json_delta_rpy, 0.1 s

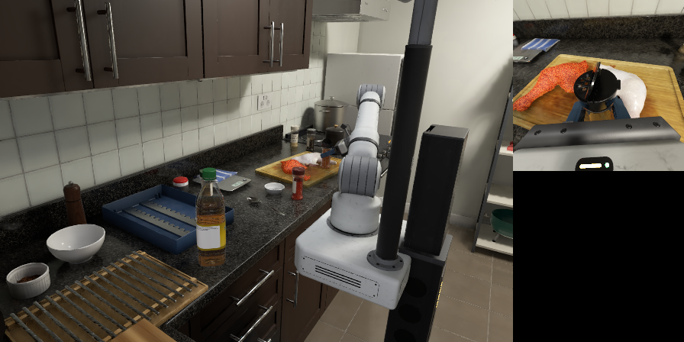R 423 -598 997, 85 18 -50, 22 -98 1, 42. Base. Camera -236 997 1498, 52 -79 -33, -83 -56 2

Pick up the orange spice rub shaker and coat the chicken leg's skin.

{"arm": {"grip": 0.31}}
